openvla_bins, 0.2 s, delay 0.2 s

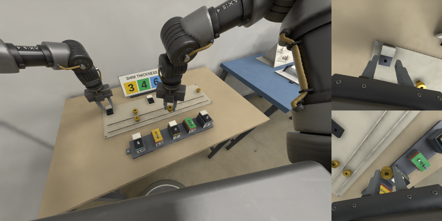R 20 -14 512, -1 63 78, 98 15 -11, 29. L -328 -25 618, 0 64 77, 90 -33 27, 42. Base. Head -10 50. Camera 1363, 0 -64 -77

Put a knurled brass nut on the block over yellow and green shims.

134 146 117 128 115 113 0 128 128 128 128 128 128 97 128 128 128 128 128
